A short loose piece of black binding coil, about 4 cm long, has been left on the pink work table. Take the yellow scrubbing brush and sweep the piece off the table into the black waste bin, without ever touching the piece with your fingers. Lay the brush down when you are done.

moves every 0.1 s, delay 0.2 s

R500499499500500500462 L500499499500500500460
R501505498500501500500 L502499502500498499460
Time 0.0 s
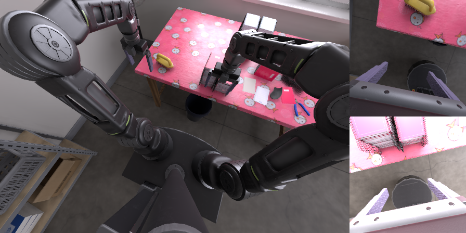C569 R557637343500600500592500461110e573539265 L453629374500600500592500461110e439537294

R503514497501503500500 L504498507501494497460
R506524496502506500500 L506497513502489495500
R507531495502508500500 L508497517503486494460
R508537495502509500500 L510497520503484493460
R509540495503510500500 L510496521503483492460
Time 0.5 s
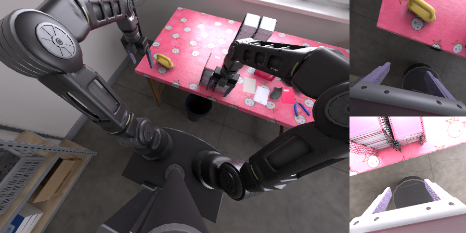C569 R559645342500600501589500455088e573540266 L455628379505600502596495472093e440538296

R509540494503510500500 L510496520503483492500
R509540494503509500500 L509496520503484493500
R509540494503509500500 L509496521503484493500
R509540495502510500500 L510495522503483492500
R509539495502510500500 L510496521503483492500
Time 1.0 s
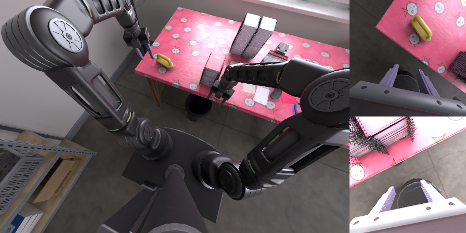C569 R564668340501600505580503440072e573543272 L460626391517598510598482502048e440539301

R509540494503510500500 L509496521503484492500
R509540494503509500500 L509495521503484492500
R508540495503509500500 L509496521503483493500
R509540495503510500500 L509495521503483493500
R509540494503510499500 L509495521503484492500
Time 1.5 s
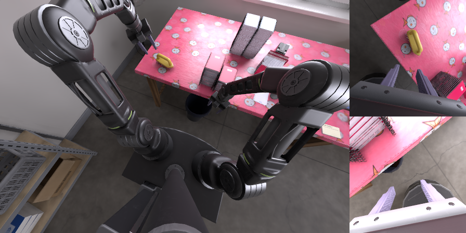C569 R568690337502600509567505426072e571550284 L466625403527594522589468532048e441541306

R509539494503510499500 L509496521503484492500
R509539495503510500500 L508495521503483493500
R509540495502509500500 L508495521503483493500
R509540494502509500500 L508495521503484492500
R508538495503509500500 L508495521503484492500
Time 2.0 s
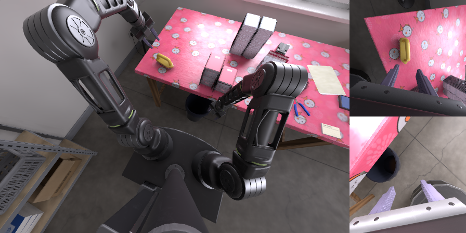C569 R574715334505599513551509414072e566567300 L470622417530588536567453558048e442542310

R508535495503509500500 L508495520503484493500
R507528496502507500500 L507496517503487494500
R505520497502505500500 L504497512502490496500
R503511498 L502497506502494498500
L501498501501498499500
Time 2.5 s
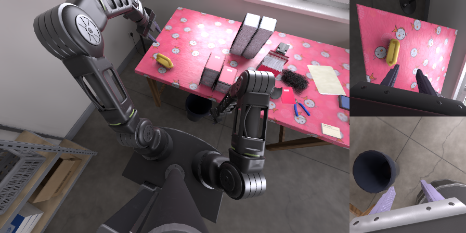C569 R577733332507599516538512408072e565582308 L474621427530583548544444570048e444543312

R500499499500500500500
hold
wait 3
R500499499 L501498498
hold
hold
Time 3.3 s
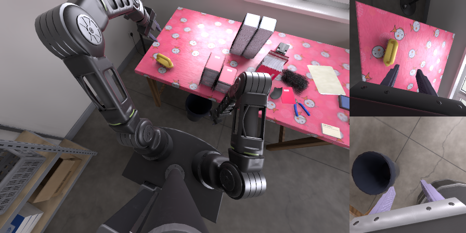C569 R578734332507599516537512408072e565583308 L474621428529582549542443570048e445543312

hold
R500501499 L500501498
R500506499e498508501 L500506498e500507500
R500513499e498515500 L501512499e500515501
R501519499e499520500 L501518499e500520501
R501524499e500524501 L500523499e500521502
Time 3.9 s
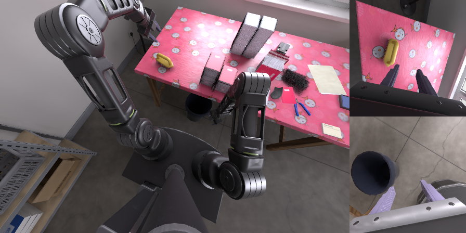C569 R577734332507599516537512408072e564584308 L474621427529582549542443570048e444543312

R500524499e500524501 L500523498e500521502
R500522499e500523501 L500522498e501521501
R500520500e500521500 L501519499e501521501
R500519500e501520500 L501519499e500521501
R500519499e501520500 L500519499e500521501
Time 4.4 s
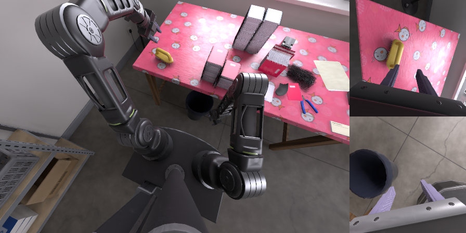C569 R578735332507599516537512408072e564584309 L474622427529582549542443570048e444542313

R500519499e501520500 L500518498e500521501
R501520499e500521500 L501519498e500521501
R501520499e500521500 L500519499e501521501
R500520500e501521500 L500519499e501521501
R500519500e501520500 L501519499e500521501
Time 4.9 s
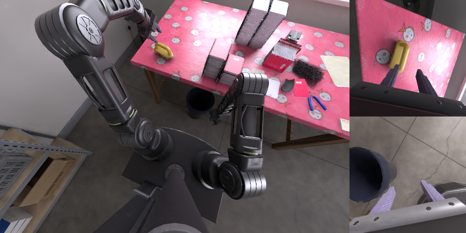C569 R578735332507599516537512408072e564585309 L474622427529582549542443570048e444543313

R500517499e500518499 L501517499e500520500
R500512499e500513498 L500512499e501519499
R500506500e501507498 L500505499e500512499
Re502501499
hold
